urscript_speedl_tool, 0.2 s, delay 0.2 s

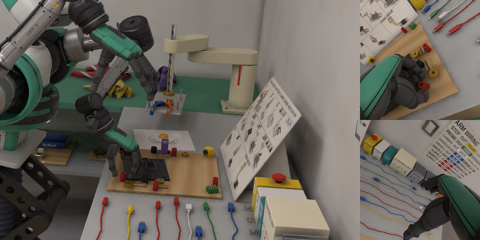R -92 324 1175, 0 100 0, 100 0 -7, 96, tips 15 -12 123, 21 106 124, 4 106 125, -13 107 122, -28 104 102. L -110 678 1578, -1 100 1, -100 -1 -4, 27, tips 15 -26 124, 24 -68 126, 6 -68 125, -10 -40 66, -22 -40 60. Base. Camera 713, 2 31 95, 100 -8 0

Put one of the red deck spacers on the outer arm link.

speedl(in_tool([0.000, 0.000, 0.000, 0.00, 0.00, 0.00]), a=5) # right
rq_move(0) # right
set_thumb([0.000, 0.000, 0.000]) # right
set_index([0.000, 0.000, 0.000]) # right
set_middle([0.000, 0.000, 0.000]) # right
set_ring([0.000, 0.000, 0.000]) # right
set_little([0.000, 0.000, 0.000]) # right
speedl(in_tool([0.000, 0.000, 0.000, 0.00, 0.00, 0.00]), a=5) # left
rq_move(218) # left
set_thumb([0.001, -0.009, 0.000]) # left
set_index([0.000, 0.019, -0.002]) # left
set_middle([0.000, 0.012, 0.000]) # left
set_ring([0.000, 0.000, 0.000]) # left
set_little([0.000, 0.000, 0.000]) # left
set_base([0.000, 0.000, 0.00])
